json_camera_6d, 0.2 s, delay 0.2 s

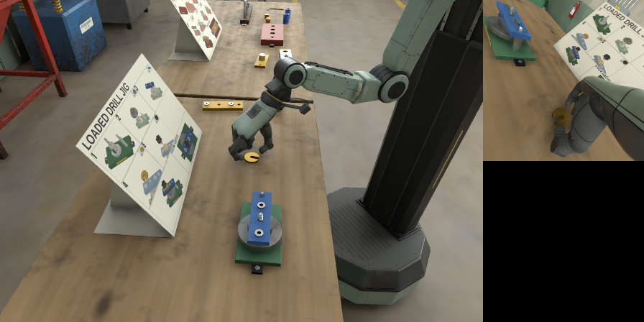R 30 -15 998, 0 76 65, -88 30 -36, 31, tips 21 22 130, 21 91 132, 8 53 90, -14 48 80. Base. Camera 649, 0 -76 -65
{"arm": {"position": [0.030, -0.015, 0.998], "rotation": [0.467, 0.575, -0.672, -0.884, 0.301, -0.357], "gripper": 0.031, "thumb": [0.021, 0.022, 0.130], "index": [0.021, 0.091, 0.132], "middle": [0.008, 0.053, 0.090], "ring": [-0.014, 0.048, 0.080]}, "base": [0.000, 0.000, 0.000]}

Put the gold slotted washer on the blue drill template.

{"arm": {"position": [0.030, -0.006, 1.006], "rotation": [0.467, 0.575, -0.672, -0.884, 0.301, -0.357], "gripper": 0.031, "thumb": [0.021, 0.022, 0.130], "index": [0.021, 0.091, 0.132], "middle": [0.008, 0.053, 0.090], "ring": [-0.014, 0.048, 0.080]}, "base": [0.000, 0.000, 0.000]}
